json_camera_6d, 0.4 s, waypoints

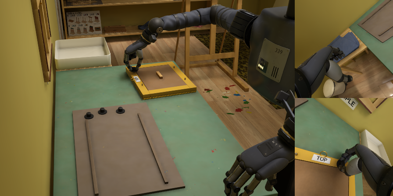R -64 -145 1568, 0 88 48, -100 1 -2, 13, tips 15 32 124, 24 61 126, 6 58 125, -10 43 56, -22 42 51. L 221 194 713, -1 87 49, 98 -8 17, 72, tips 15 -3 125, 21 -90 125, 4 -91 125, -12 -91 122, -28 -93 108. Camera 688, 0 -88 -48
{"right": {"position": [-0.064, -0.145, 1.568], "rotation": [0.019, 0.483, -0.875, -1.000, 0.009, -0.017], "gripper": 0.013, "thumb": [0.015, 0.032, 0.124], "index": [0.024, 0.061, 0.126], "middle": [0.006, 0.058, 0.125], "ring": [-0.010, 0.043, 0.056], "little": [-0.022, 0.042, 0.051]}, "left": {"position": [0.221, 0.194, 0.713], "rotation": [-0.188, -0.478, 0.858, 0.982, -0.085, 0.168], "gripper": 0.072, "thumb": [0.015, -0.003, 0.125], "index": [0.021, -0.090, 0.125], "middle": [0.004, -0.091, 0.125], "ring": [-0.012, -0.091, 0.122], "little": [-0.028, -0.093, 0.108]}}

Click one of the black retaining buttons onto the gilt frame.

{"right": {"position": [-0.064, -0.138, 1.572], "rotation": [0.018, 0.483, -0.875, -1.000, 0.008, -0.016], "gripper": 0.000, "thumb": [0.015, 0.044, 0.121], "index": [0.022, 0.052, 0.123], "middle": [0.006, 0.054, 0.124], "ring": [-0.010, 0.042, 0.056], "little": [-0.021, 0.041, 0.051]}, "left": {"position": [0.221, 0.194, 0.713], "rotation": [-0.188, -0.478, 0.858, 0.982, -0.085, 0.168], "gripper": 0.072, "thumb": [0.015, -0.004, 0.125], "index": [0.021, -0.090, 0.125], "middle": [0.004, -0.090, 0.125], "ring": [-0.012, -0.091, 0.122], "little": [-0.028, -0.093, 0.108]}}
